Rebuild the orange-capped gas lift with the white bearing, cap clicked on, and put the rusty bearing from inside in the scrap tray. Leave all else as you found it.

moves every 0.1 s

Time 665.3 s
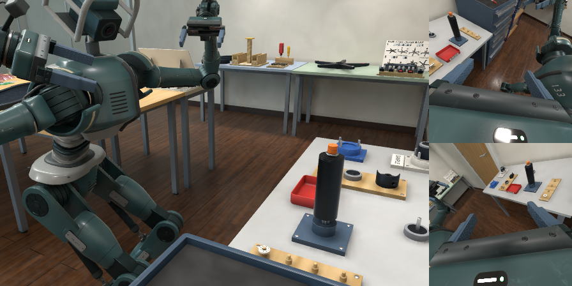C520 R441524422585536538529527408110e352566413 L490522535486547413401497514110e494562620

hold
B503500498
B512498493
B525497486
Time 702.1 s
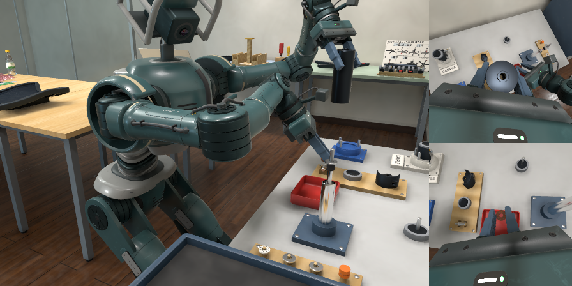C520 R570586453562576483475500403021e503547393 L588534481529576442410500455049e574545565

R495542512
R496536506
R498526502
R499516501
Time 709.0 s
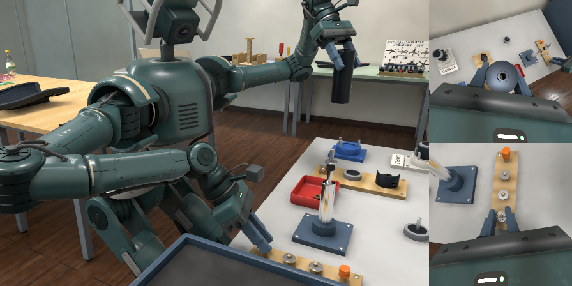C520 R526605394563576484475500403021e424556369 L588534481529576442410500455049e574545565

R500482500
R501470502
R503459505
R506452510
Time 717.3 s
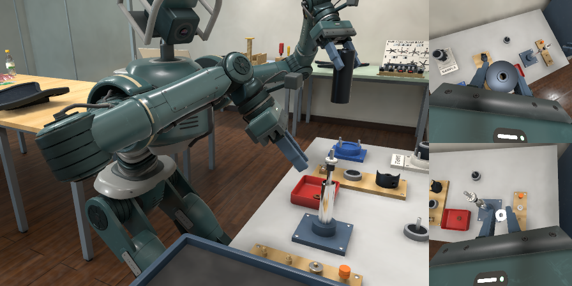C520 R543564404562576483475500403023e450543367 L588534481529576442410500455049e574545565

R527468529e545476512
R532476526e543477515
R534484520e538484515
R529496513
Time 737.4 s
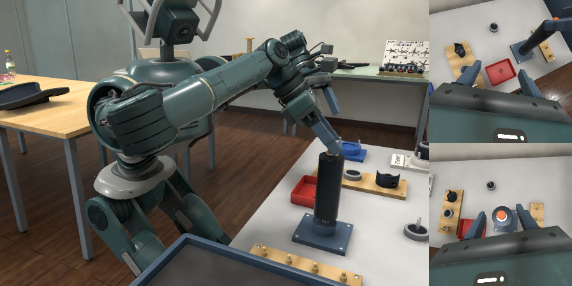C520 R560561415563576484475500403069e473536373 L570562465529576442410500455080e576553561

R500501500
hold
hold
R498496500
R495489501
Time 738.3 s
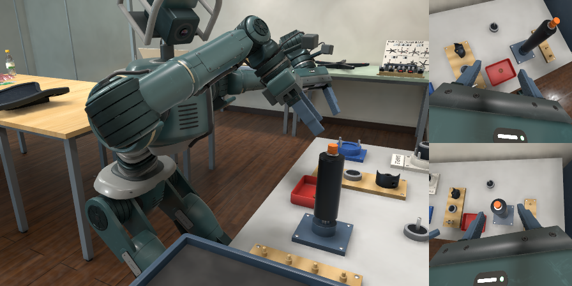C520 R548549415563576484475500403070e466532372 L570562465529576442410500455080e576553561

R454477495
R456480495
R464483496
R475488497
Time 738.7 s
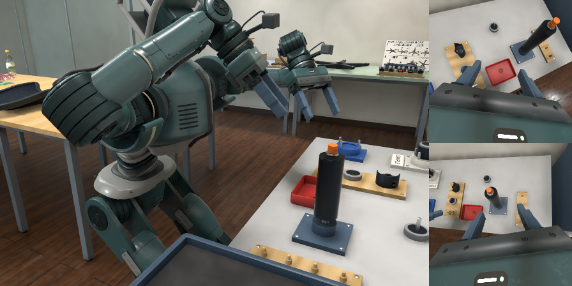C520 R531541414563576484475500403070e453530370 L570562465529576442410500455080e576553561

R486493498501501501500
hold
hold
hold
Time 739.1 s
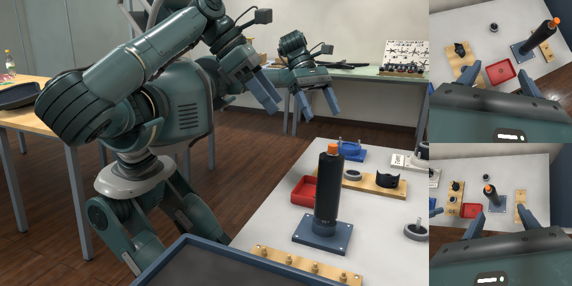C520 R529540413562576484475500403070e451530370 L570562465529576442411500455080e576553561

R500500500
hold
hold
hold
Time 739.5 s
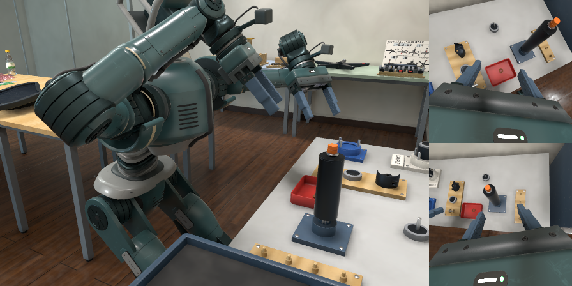C520 R529540413562577484474500403070e451530370 L570562465529576442411500455080e576553561

hold
hold
hold
hold
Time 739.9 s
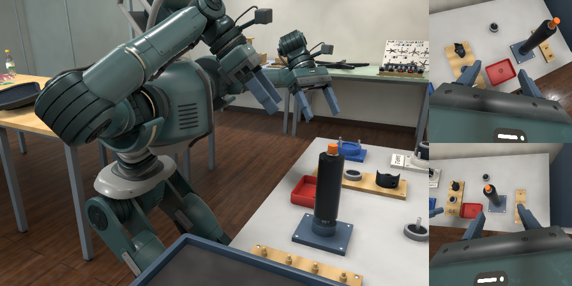C520 R529540413562576484474500403070e451530370 L570562465529576442411500455080e576553561

done
